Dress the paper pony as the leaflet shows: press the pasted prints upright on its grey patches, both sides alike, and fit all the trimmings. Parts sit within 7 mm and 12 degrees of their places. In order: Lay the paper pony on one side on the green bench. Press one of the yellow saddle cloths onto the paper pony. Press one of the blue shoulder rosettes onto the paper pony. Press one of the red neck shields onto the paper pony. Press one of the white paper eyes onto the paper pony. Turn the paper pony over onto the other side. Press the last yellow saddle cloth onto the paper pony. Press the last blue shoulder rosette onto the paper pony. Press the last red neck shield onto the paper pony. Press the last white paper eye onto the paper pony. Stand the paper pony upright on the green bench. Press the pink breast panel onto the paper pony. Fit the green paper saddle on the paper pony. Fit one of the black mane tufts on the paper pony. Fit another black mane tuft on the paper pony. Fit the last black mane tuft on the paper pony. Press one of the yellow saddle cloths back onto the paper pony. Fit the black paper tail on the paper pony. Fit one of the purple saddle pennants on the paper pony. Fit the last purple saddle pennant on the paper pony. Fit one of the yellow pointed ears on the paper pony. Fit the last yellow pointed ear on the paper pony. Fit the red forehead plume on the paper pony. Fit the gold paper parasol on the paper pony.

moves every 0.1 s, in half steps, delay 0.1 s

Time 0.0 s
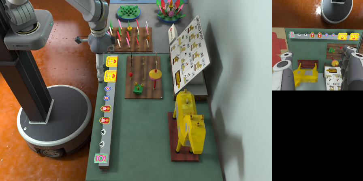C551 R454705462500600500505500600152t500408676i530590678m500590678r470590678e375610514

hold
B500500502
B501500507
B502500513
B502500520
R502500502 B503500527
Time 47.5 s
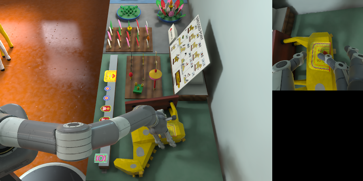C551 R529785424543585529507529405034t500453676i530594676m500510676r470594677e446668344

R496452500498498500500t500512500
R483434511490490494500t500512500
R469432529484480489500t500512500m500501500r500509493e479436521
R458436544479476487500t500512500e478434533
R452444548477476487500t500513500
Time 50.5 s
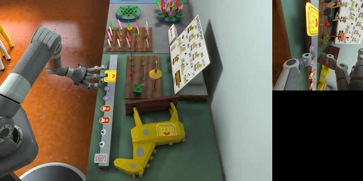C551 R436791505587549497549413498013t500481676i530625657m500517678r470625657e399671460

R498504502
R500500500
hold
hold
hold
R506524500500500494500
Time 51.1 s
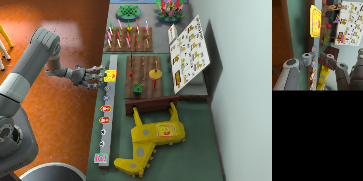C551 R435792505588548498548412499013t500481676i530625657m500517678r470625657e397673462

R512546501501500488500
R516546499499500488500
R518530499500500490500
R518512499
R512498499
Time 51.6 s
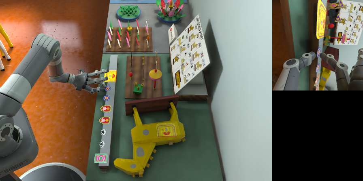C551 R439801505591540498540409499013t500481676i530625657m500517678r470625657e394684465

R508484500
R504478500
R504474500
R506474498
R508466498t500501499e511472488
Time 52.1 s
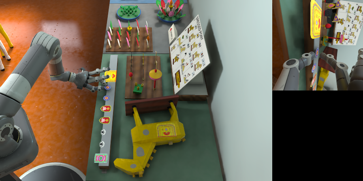C551 R441796505591541499541409499014t500480676i530625657m500517678r470625657e394680465

R506456498e511466486
R510444494500504500500
R517436485502510502500
R531438469504522506500
R544444454506532508500
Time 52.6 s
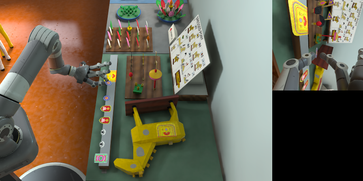C551 R444781503591542494542409496013t500481675i530625657m500517678r470625657e397669460

R549448444506536510500
R549448440506536510500
R551450436506536510500t500500501
R553456432506536510500e544464448
R555460426508536510500e547468444
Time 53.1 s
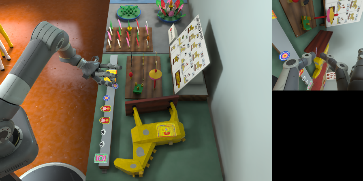C551 R458768486580551469546414476013t500481676i530625657m500517678r470625657e408656448

R555462424508536508500e543468442
R556466420508536510500
R556474416508536510500
R558480413508534510500
R558486413508534510500
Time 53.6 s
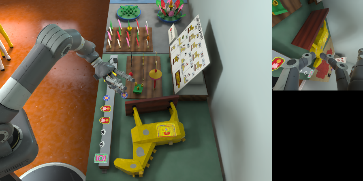C551 R473759464560561449542421455013t500481676i530625657m500517678r470625657e419647432

R558494411508536510500e541496440
R558504411508536508500e545506440
R560512411508534508500t500500499
R560520413508534508500
R558530417508534508500
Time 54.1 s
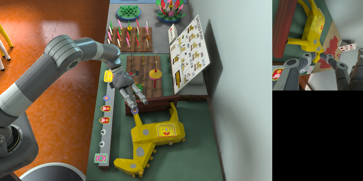C551 R488760439536570438531429437013t500481676i530625657m500517678r470625657e431646416

R558536423510534506500e544538454
R551538432508530506500t500499500e542542460
R543536444506526504500e533542471
R532530461504520502500e525536481
R523522473504512502500
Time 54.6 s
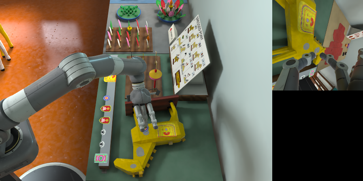C551 R502770421513576436514435426013t500481675i530625657m500517678r470625657e442657405

R513510487502506500500
hold
R498498502t500500501
hold
hold
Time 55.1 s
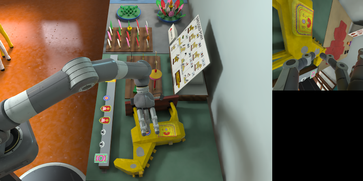C551 R504772418510577436511436424014t500480676i530625657m500517678r470625657e444660403

hold
Rt500501500
R500504500
R500516502
R500526504
R500528504502500500500t500500499
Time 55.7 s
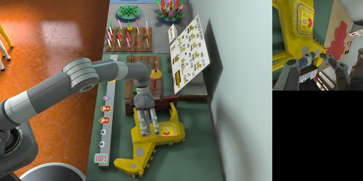C551 R504774419510577436512436424013t500481676i530625657m500517678r470625657e444661404

R500524502504500500500
R500512504510500502500
R500506506518500503500
R500504508526500503500
R498506508530500503500
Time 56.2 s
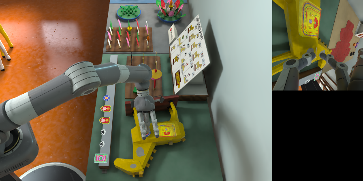C551 R504779420508583444513444418013t500481675i530625657m500517678r470625657e446663401

R498506506532500505500
R500506504532500505500e507490424
R502506502534500506500t500500501
R500508502534500506500
R500508502534500504500
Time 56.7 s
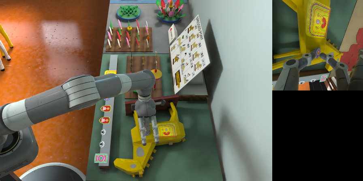C551 R503781422504595471515470406013t500481676i530625657m500517678r470625657e447659383

R498508500532500503500
R500508496532500505500
R502506496532500505500
R500506498530500505500e498524422
R500504498528500503500
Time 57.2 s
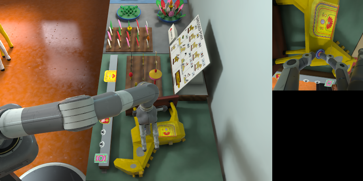C551 R503783423500600499516499401013t500481676i530625657m500517678r470625657e447660364

R500504498524500503500t500500499
R500504500522500503500
R500504500522500503500
R500504498520500503500
R500506498516500503500
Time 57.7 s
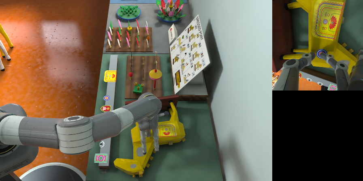C551 R503784423497598520515520403013t500481676i530625657m500517678r470625657e446667348

R498508500512500503500
R498508502508500502500
hold
hold
hold
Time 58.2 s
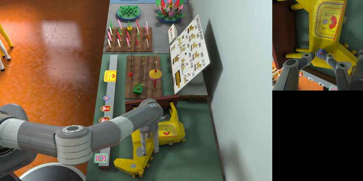C551 R503784423496596527515528405012t500481676i530625657m500516677r470625657e446670342

hold
Rm500502502
hold
hold
Rm500503502
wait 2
R498480500t500494500m500509502
R494456500498498500500t500490500m500516502
R476462505490488494500m500510500e487456511
R455484516483480487500m500504499e489450528
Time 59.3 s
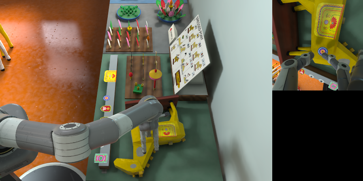C551 R502778423496596526517526405028t500475676i530625657m500527679r470625657e444667342

R449498524477476483500m500499499e492446546
R447502524475474483500
R445504522477474485500
R443504521477476485500
R445504522477476485500
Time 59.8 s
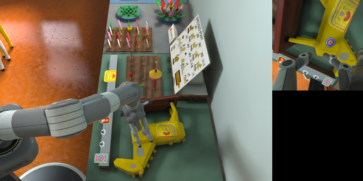C551 R488778428508600506541502409033t500471676i530625657m500528678r470625657e441653354

R443504523477476485500
R443504521477474483500e487466575
R445504522477474483500e487474575
R445504522477476483500e486480579
R443504521475476483500
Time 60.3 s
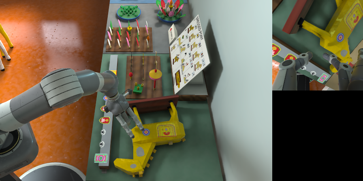C551 R473779433524596488560476423033t500471676i530625657m500528678r470625657e438642373

R443506521475476485500
R445508522477476485500
R445510522477474485500
R443510521477474483500
R443512521477476483500
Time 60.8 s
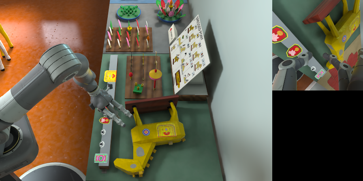C551 R458781439543587476570451448033t500471676i530625657m500528678r470625657e433639396

R445514520477476483500
R447518520475476483500
R447520520475474483500
R447522520477474485500
R449524518479476485500
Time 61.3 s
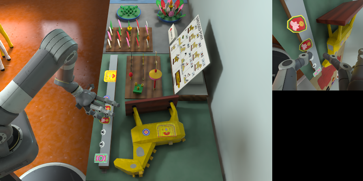C551 R444785444563573471569431478033t500471676i530625657m500528678r470625657e425646423

R455524516481480485500e462550584
R461522514483482487500e463546570
R471516511486486489500e467536555
R482512507490490494500
R490506504
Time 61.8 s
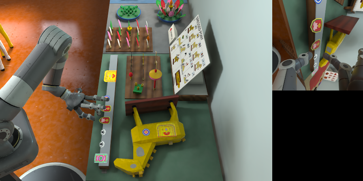C551 R434790448575560473562422501033t500471676i530625657m500528678r470625657e415658444

R496502500498498500500
hold
hold
hold
hold
R504520500
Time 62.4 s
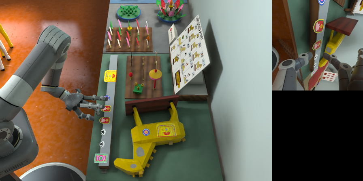C551 R433791448576559473562422503033t500471676i530625657m500528678r470625657e413659446

R506538500
R510544498
R512538499
R518520499
R524502499
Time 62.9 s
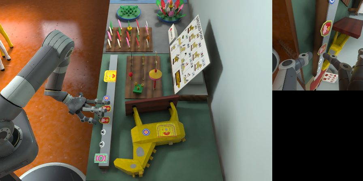C551 R435800448576559473562422503033t500471676i530625657m500528678r470625657e415667449

R522492499
R514490499
R506494500
hold
hold
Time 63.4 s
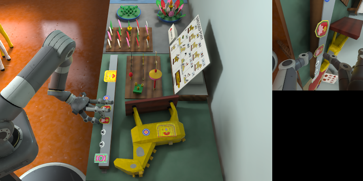C551 R439798448576559473562422503033t500471676i530625657m500528678r470625657e417665447

Rt500503500m500495499
R500498500t500504500m500494499
Rt500504500m500494500
Rt500504500m500496500
Rt500504500m500496500
Rt500504500m500495500
Rt500504500m500495500
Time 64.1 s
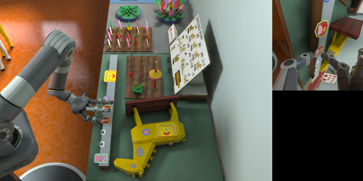C551 R439798448576559473562422503021t500476675i530625657m500520678r470625657e417665447

Rt500504500m500495500
Rt500504500m500495500
Rt500504500m500495500
Rt500504500m500495500
Rt500504500m500495500
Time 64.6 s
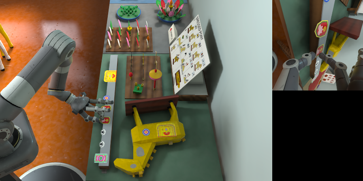C551 R439798448576559473562422503008t500481675i530625657m500513678r470625657e417665447

Rt500504500m500495500
Rt500504500
R500498500t500504500
R504484500t500504500m500499500
R506466500t500505500
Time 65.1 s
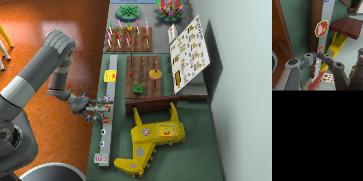C551 R439798448576559473562422503000t500486676i530625657m500508679r470625657e416665447

R508444498t500502499m500495498
R514426495500504500500t500507497i500495504m500486494r500497503
R527420485502514502500t500511494i500493506m500478489r500493506
R539424474504524502500t500513493i500493506m500477488r500491508
R548438464504532504500t500514493i500492506m500477488r500492506e519448431
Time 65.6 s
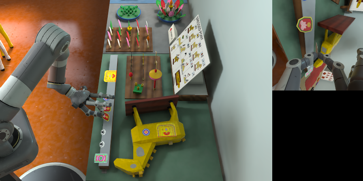C551 R443782447574560470563422500000t500488676i530621660m500507678r470622660e416650438

R550452460504536506500i500492506r500492506e525464433
R554462458504536506500i500492506r500493505
R554466458504536504500t500513494i500492505
R552472456504538504500i500492505
R552476454504538504500i500492505r500501499
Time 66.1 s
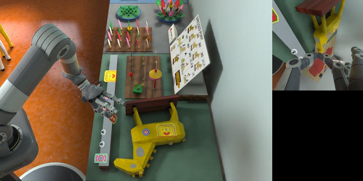C551 R457769436559565451562426476000t500488675i530610669m500506678r470607671e421639420

R552482454504536506500i500492505
R552488454504536506500
R552494454504538504500e530512461
R552498452504538504500e534518461
R552504450504536506500
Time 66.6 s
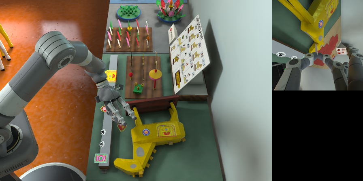C551 R470765423535569437553430452000t500488675i530599675m500506678r470603673e428639409

R552508450506536506500
R552516450506536504500
R552522450504536504500
R552528448504536504500
R550532450504534504500e542554468
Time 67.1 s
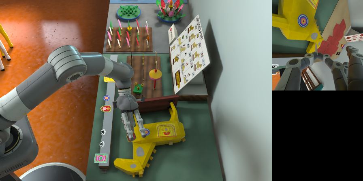C551 R484768409507574433536435433000t500488675i530599675m500506678r470603674e437647401

R544534452504530504500e537554470
R538532460504526504500
R529524471504520502500
R521518479502514500500
hold
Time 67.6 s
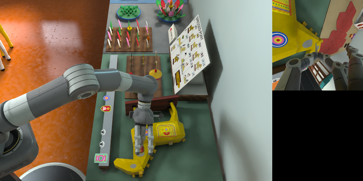C551 R495776398486576436519439423000t500488675i530599675m500506678r470603674e446660395

R502502498
hold
R500500500
R500502500t500512495m500480490
R498518504t500511496m500482492
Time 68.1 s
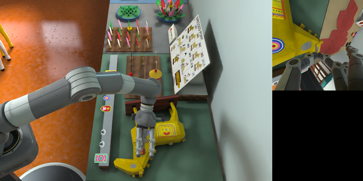C551 R496778397484576437517439423000t500488675i530599675m500506678r470603674e447662394

R498534506t500510496m500484492
R498532506504500502500t500509496m500485493
R500522506508500502500m500486493
R500514506514500501500t500508497m500486494
R498510508522500503500m500487494
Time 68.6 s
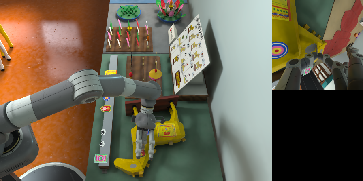C551 R496784398483577439517441421000t500488675i530599675m500506678r470603674e449666394

R498510506528500503500
R500510506532502503500e503488434
R500510504534502506500e503494424
R500508498536500506500t500507497m500488494e502496420
R500508494536500506500e498498418
